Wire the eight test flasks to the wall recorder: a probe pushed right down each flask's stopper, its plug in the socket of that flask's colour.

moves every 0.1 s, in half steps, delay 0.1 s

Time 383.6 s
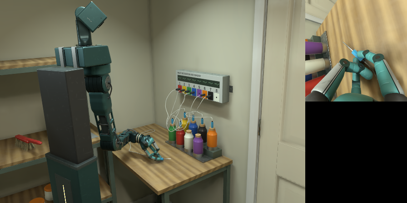C514 R503678613564572474434570528019t500529606i510506652m489506652e437632572

hold
hold
hold
hold
R500496500
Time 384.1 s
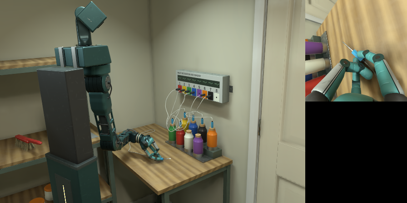C514 R503678613564572474434570528019t500529606i510506652m489506652e437632572

R500484500e500484500
R500470500e500468500
R500458500e500458500
R500448500e499458498
R500448500e499458498
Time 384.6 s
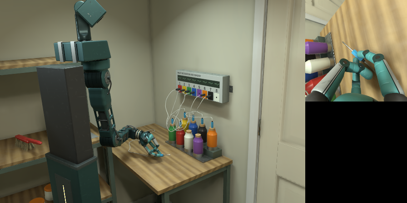C514 R503669613564572474434570528019t500529606i510506652m489506652e437624572

R500456500e500458500
R500460500e500458500
R500458500e500458500
R500460500e500458500
R500460500e500458500
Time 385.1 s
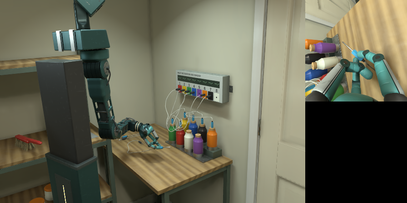C514 R503657613564572474434570528019t500529606i510506652m489506652e437613572

R500458500e500458500
R500458500e500458500
R500466500e501458502
R500480500e502466503
R500494500
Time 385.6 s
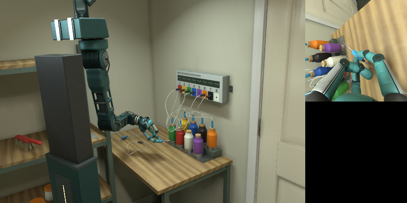C514 R503648613564572474434570528019t500529606i510506652m489506652e437602572

hold
hold
hold
hold
R501484497510500494500
R500466493520502486500
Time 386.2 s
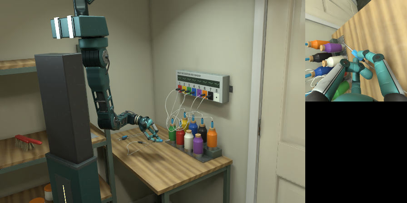C514 R503648613565572474434570528019t500529606i510506652m489506652e437602571

R499448489532502479500
R498434488540502477500
R497420486547502473500
R494410485550502471500
R491404484552500470500
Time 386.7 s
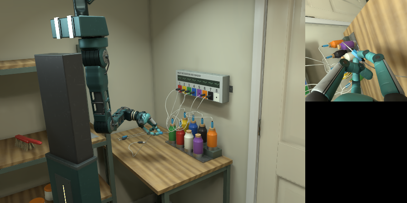C514 R503630611578562497449567554019t500529606i510506652m489506652e433604557

R490402487553500472500
R489400493551498473500
R488398495551498473500
R488396500552498475500
R490398503553498476500
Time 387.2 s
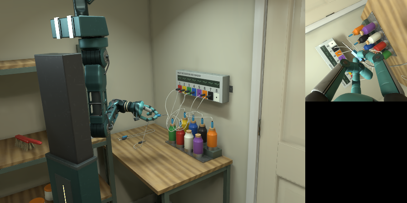C514 R500603609591535522463545581019t500529606i510506652m489506652e432603547

R491398508553498479500
R494398510553498479500
R495398512554500478500
R497398511554500478500
R499402510554498481500
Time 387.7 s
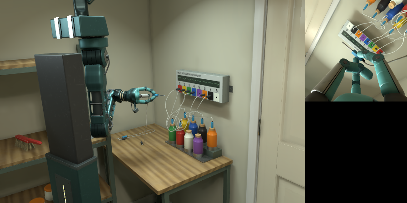C514 R498574612595502533467507594019t500529606i510506652m489506652e433604552

R501408506554498481500
R503414501552500482500
R506420494547500482500
R511428487546502483500
R516434479546504483500
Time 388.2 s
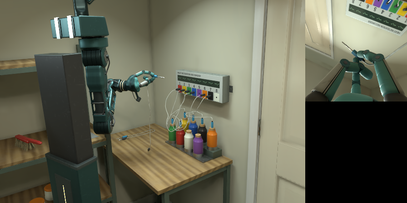C514 R499550612592471527465470588019t500529606i510506652m489506652e434603563

R523448464544508484500
R531464450539512484500
R536482438531514487500
R537496432525516491500
R535506429522518494500
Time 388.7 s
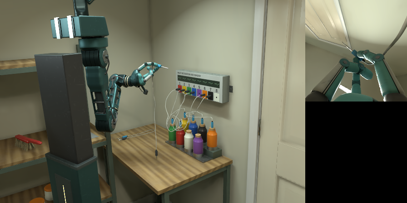C514 R507539599588452505466445576019t500529606i510506652m489506652e436603564

R533512428519518496500
R531516429518518499500
R529516430518518499500
R528518429519516501500
R528522429519516501500
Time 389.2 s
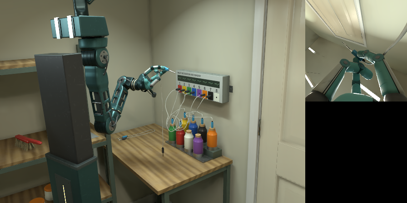C514 R515542579585451482476433571019t500529606i510506652m489506652e436603560

R529524430522516501500
R534528439524512505500
R544534468522504510500
R554540497520496514500
R556540526516490516500
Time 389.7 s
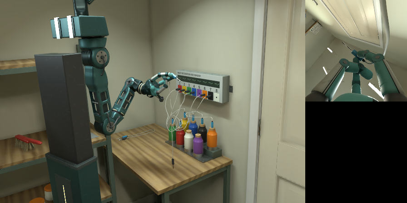C514 R525551564585460466485420558019t500529606i510506652m489506652e438603561

R554536543510486517500
R549534553507484517500
R544536553504484516500
R541540555504484519500
R540546553505484520500
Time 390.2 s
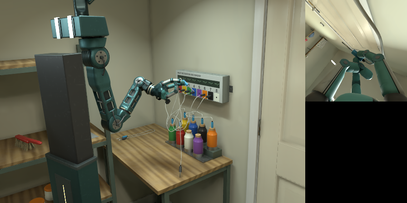C514 R539561576593475474491414550019t500529606i510506652m489506652e446602567

R538554554504482523500
R535564554503482526500
R533574553504482528500
R529580555506480531500
R526588557508478534500
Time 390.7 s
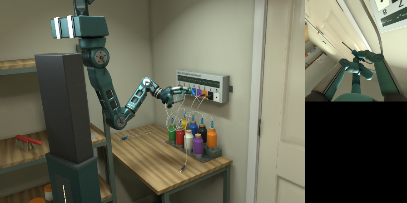C514 R549579591599498489503411545019t500529606i510506652m489506652e450601570

R518592556512478537500
R508592555515478538500
R501592555518476540500
R494588554523476540500
R491582553526476541500
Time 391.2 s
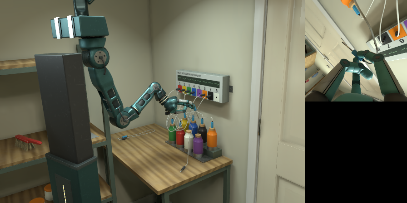C514 R552605607594532511526410536019t500529606i510506652m489506652e455599571

R493574552528476541500
R503564549529480539500
R526544545518488524500
R544530541508494509500
R540526530
